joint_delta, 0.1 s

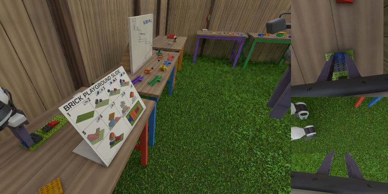R joints 127 48 -110 85 -66 101 -31, 480 -305 323, 0 0 -100, 91 -41 0, 38. L joints 88 22 119 37 68 72 110, 509 600 26, 0 0 -100, 24 97 0, 33. Torso joints 284. Base. Camera 158 9 552, 83 9 -56, 11 -99 0

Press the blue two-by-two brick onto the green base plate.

L500500500499500500500511 B500500500
